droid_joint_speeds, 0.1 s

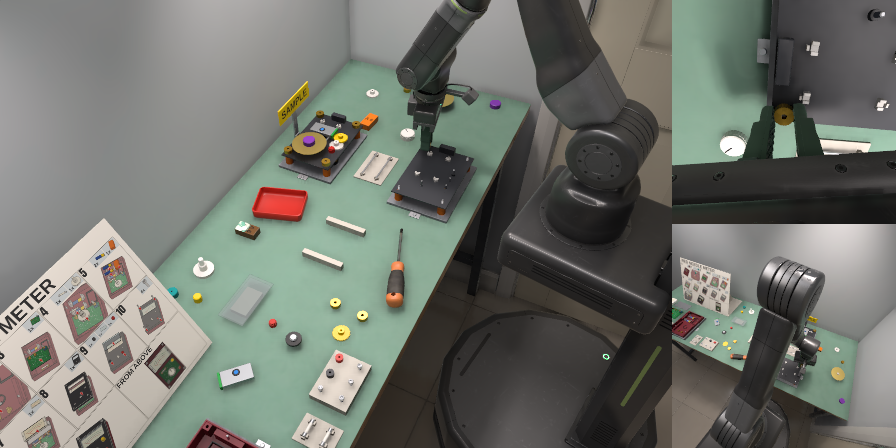R joints -1 43 108 0 28 161, 448 -60 56, 0 0 -100, -34 94 0, 18. Torso joints 492. Base. Camera -84 888 947, 45 -51 -73, -79 -61 -5

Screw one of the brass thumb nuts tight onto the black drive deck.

[-0.01, -0.01, -0.01, 0.00, 0.01, -2.01, 0.70, 0.000, 0.000, 0.000, 0.00]
